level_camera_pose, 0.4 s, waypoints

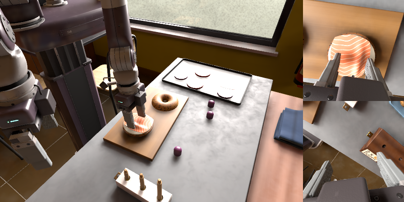R -227 306 250, 1 100 1, 26 1 -97, 94. L -68 462 465, 9 99 -5, -52 0 -85, 53. Base. Camera 518, -2 64 77, 100 3 0
R443577313501600501526501403094 L483615366509599495448500415053 B500500500

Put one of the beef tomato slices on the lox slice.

R443576313501600501526501403094 L495612379507600495436501423062
